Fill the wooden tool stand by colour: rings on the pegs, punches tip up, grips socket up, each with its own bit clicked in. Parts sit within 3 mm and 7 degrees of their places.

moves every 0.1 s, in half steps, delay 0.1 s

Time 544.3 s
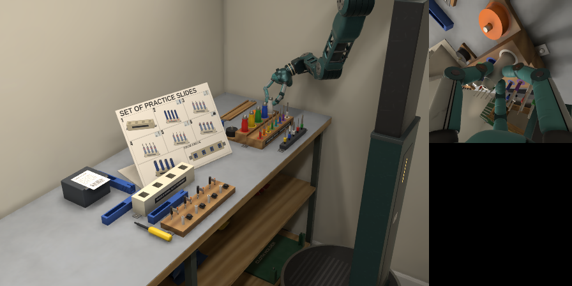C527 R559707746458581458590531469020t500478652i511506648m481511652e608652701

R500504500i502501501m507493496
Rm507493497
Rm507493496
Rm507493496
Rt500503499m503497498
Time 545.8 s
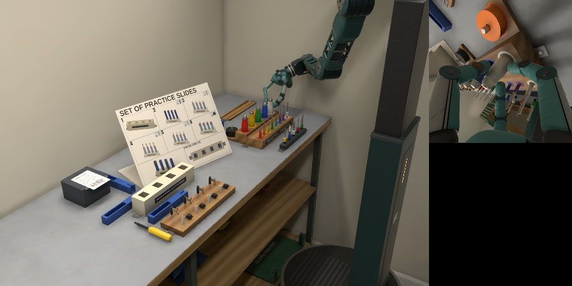C527 R559708746458581458590531469036t500473652i520512651m476514652e608652701

Ri503502501
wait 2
R500484500t500503500i498499500m503498500
R500466500t500505500i496498500m504497500
R500448500t500505500
R501436498502500501500t500505500i496498500m504497500
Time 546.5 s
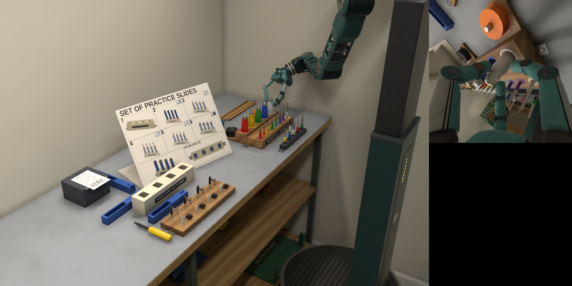C527 R559705746458581458590531469034t500475652i522513652m478513653e608652700

R498436493510494501500t500501500i498499500m502499500
R496442486520486501500t500508497i490494496m511494496
R494450476527482501500t500501500i499499500m502499500
R495456467527482501500t500506498i494496497m507496497
R494464453525482501500t500512494i485492492m515491491
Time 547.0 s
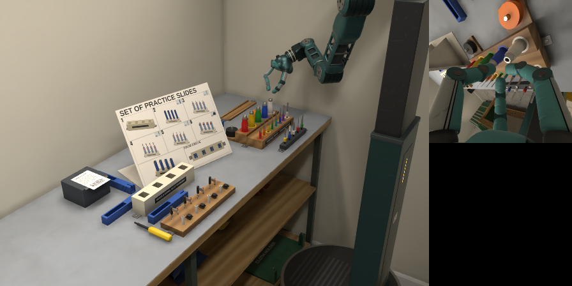C527 R559690744460585466592535481017t500483651i515508650m486508651e608655695

R495474443520482501500t500498501i502501502m497502501
R496490439512486501500
R498504448504492501500
R498506468
hold
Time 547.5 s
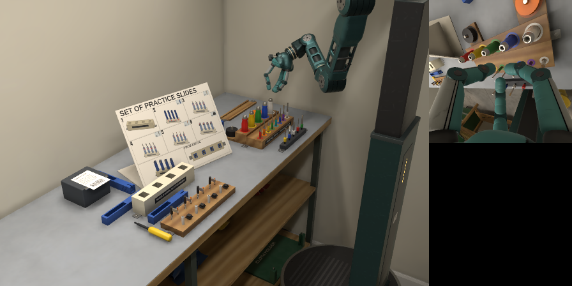C527 R558685731464590475593537498020t500481652i515509652m484509651e609660683

R500500500500500500500
hold
hold
B499500500
R500500500 B491500500
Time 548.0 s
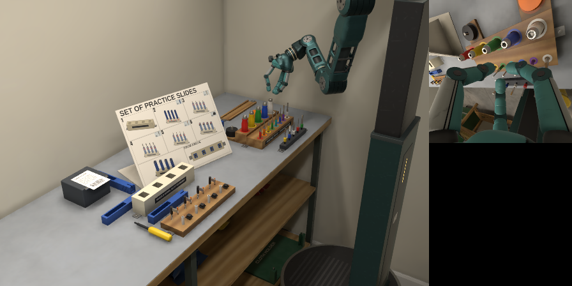C527 R558685729464590475593537498022t500481652i517510653m483510652e609660682

B477500500
B467500500
B467500500
B480500500
hold
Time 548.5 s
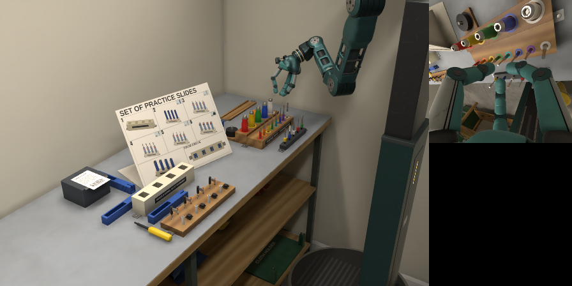C527 R567685723464590475593537498022t500481652i517510653m483510652e618660676

hold
hold
hold
hold
hold
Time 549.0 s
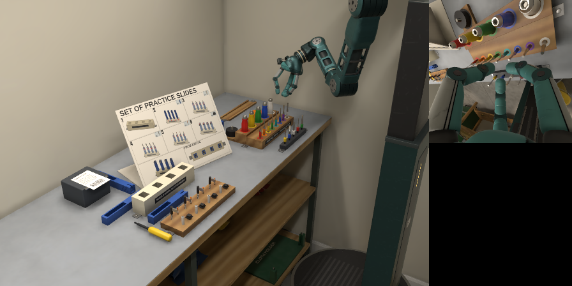C527 R567686723464590474593537498022t500481652i517510653m483510652e619660675

hold
hold
hold
R506506500508500492500
R525510492519500483500
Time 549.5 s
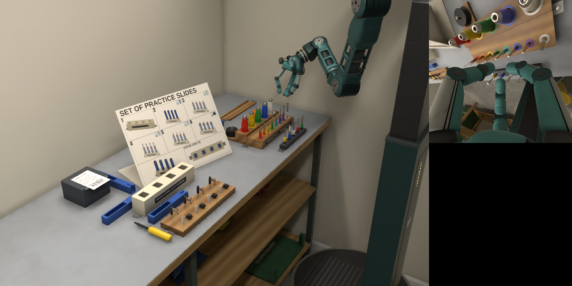C527 R568685722464590475593537498022t500481652i517510653m483510652e619660675

R545524479526504472500
R556540472527508464500
R560554465523512463500
R557558466518512466500
R545556471509512474500
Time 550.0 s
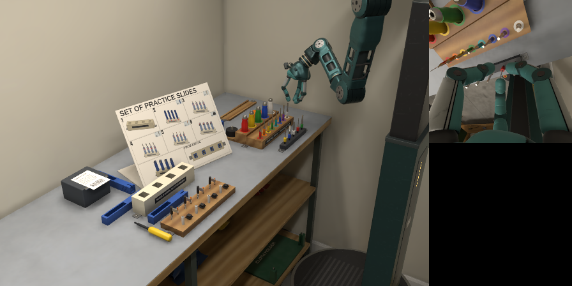C527 R580693718486599494599514498022t500481652i517510653m483510652e621663662

R533546478505510483500
R518526488503506490500
R507508496
hold
hold
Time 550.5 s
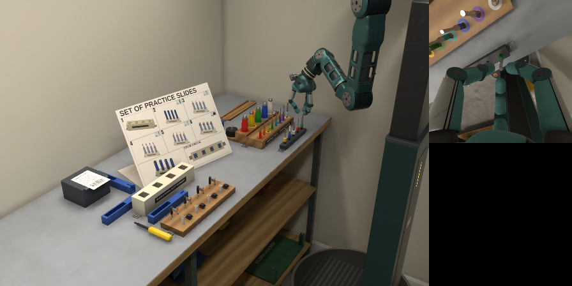C527 R588703713500600500600500492022t500481652i517510653m483510652e624664651

hold
hold
R503524497
R504550493499500502500
R504564493
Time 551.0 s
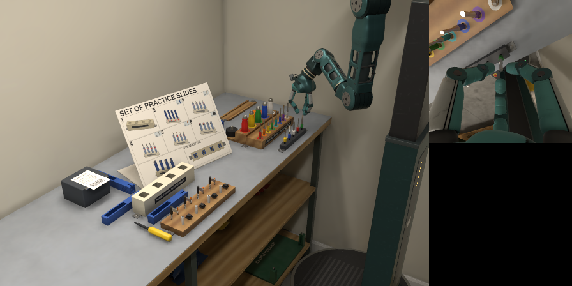C527 R588704713500600500600500492022t500481652i517510653m483510652e624664651

R501560498
R500550500
R500538500
R500524500
R500514500
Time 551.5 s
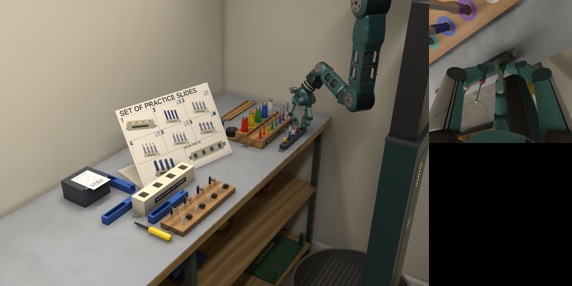C527 R588718712500600499600500492022t500481652i517510653m483510652e625664648

hold
R500502500
R500500500
hold
Rt500502500i497498500m501499500
Rt500505500i495497500m503498500
hold
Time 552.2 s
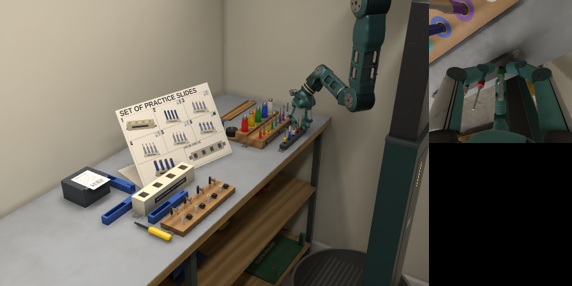C527 R588720712500600500600500492021t500481652i516509653m483510652e625664648

Rt500505500i495497499m503498500
Rt500505500i495497499m503498500
Rt500505500i499500500m503498500
Rt500499500m504498501
Rm504498500
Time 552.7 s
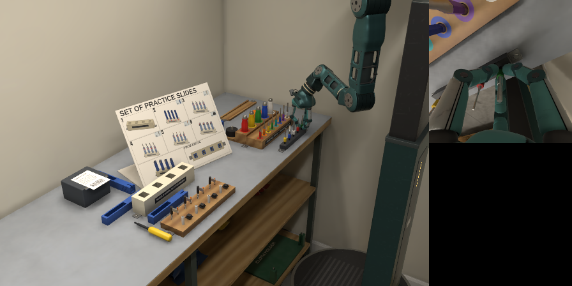C527 R588720712500600500600500492010t500488653i511507653m487507652e625664648

Rt500501499i498499499m501500500
Rt500508497i492495496m506497496
Rt500512495i486492492m511493492
Rt500514493i482490489m516491489
Rm515491490
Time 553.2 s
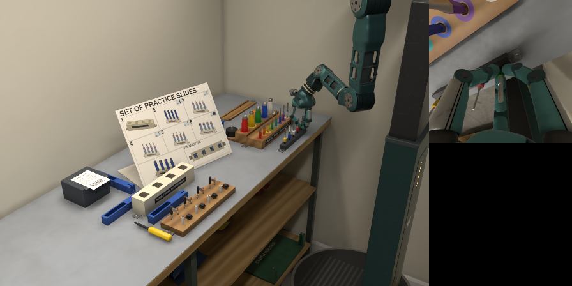C527 R588720712500600500600500492007t500489652i511506653m490506652e625664648

hold
hold
R500488500
R500474500
R500460500
R500450500
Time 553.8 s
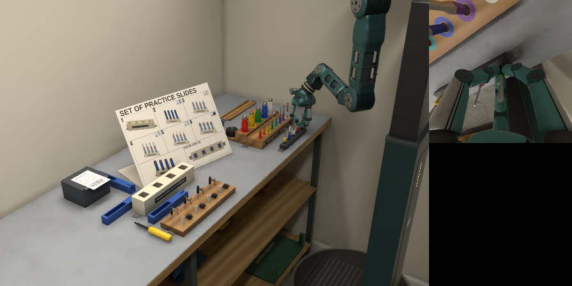C527 R588718712500600500600500492006t500489652i510506652m490506651e625664648

R500440500
R500440500
R500460500i483491489m514492491
hold
hold
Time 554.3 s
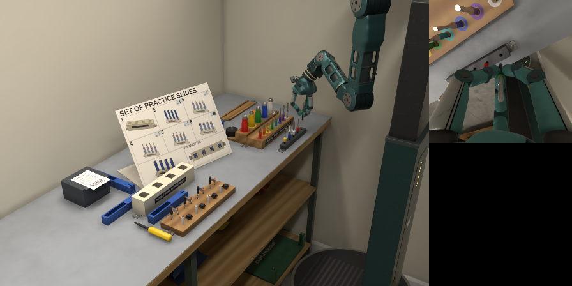C527 R588704712500600500600500492006t500489652i510506652m490506651e625664650

hold
R486474515504494499500
R467446528509486498500
R438426543509482496500
R414424549507482498500
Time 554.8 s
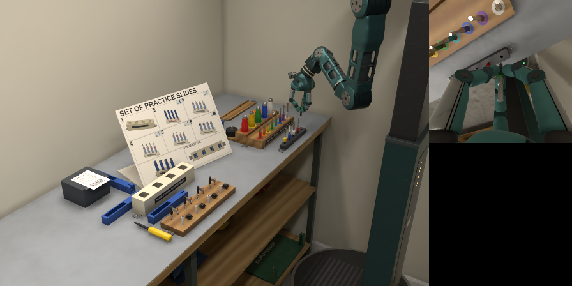C527 R585699715500600503600500496006t500489652i510506652m490506651e623664654

R390430544504484499500t500513493i483492489
R377446530501486502500i483492489m514493492
R369468509497492503500i483492490m514493492
R369488493493496504500i483492490m514493492
R393510483491500504500i483492490m514493492
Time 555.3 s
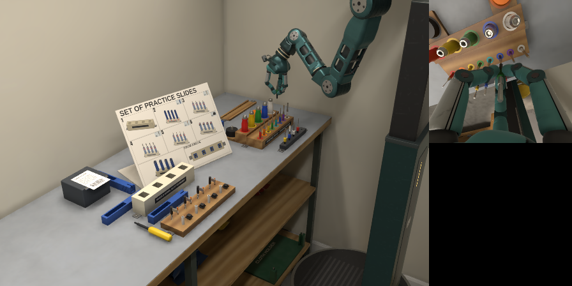C527 R558684724500600506600499509006t500489652i510506652m490506652e608659675

R424524481491502504500i483492490m514493492
R461522489i482492490m514493492
Ri482492490m514493492
R502502501499500502500i482492489m514493492
Ri482492489m514493492
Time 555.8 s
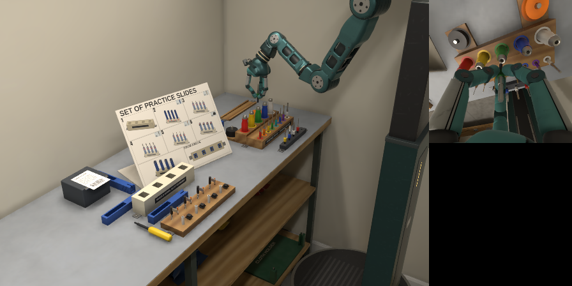C527 R540687721499600500600501508006t500489652i510506652m490506652e600656678

Ri482492489m514493492
R501504498i482492489m514493492
R502508499i482492489m514493492
R502512499501500498500i482492489m514493492
R502512501i482492489m514493492
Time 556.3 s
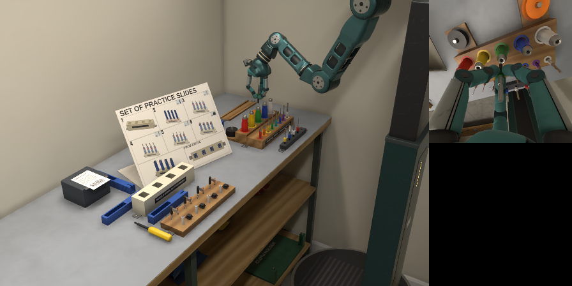C527 R541688720498600500600502509006t500489652i510506652m490506652e600656677

R500512500i482493489m514493492
R500512500i482493489m514494492
R500512500i482493489m514494492
R500510500i482493489m514494492
R500512500t500514493i482493489m514494492
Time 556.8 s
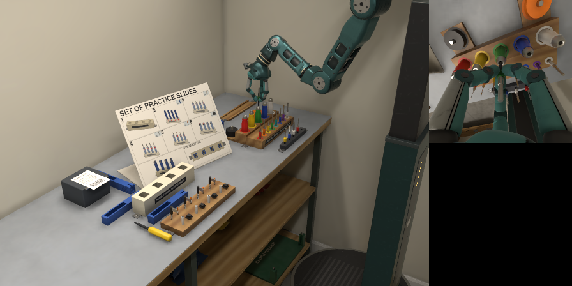C527 R541691721499600500600501508006t500489652i510506652m490506652e601656676

R500512500i482493489m514494492
R500512500i482493489m514494492
R500512500i482493489m514494492
R502516501i482493489m514494492
R500500500i482493489m514494492
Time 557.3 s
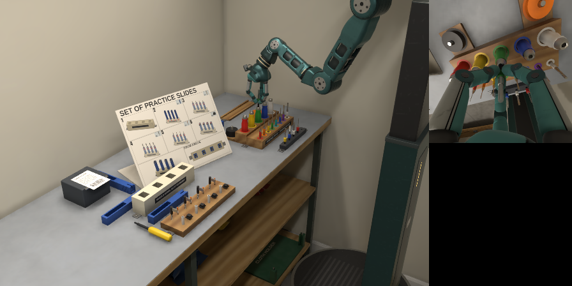C527 R541693721499600500600501509006t500490652i510506652m490506652e601657676

Ri482493490m514494493
Ri482493490m514494493
Ri481493489m514494492
Ri481493489m514494492
Ri481493489m514494492
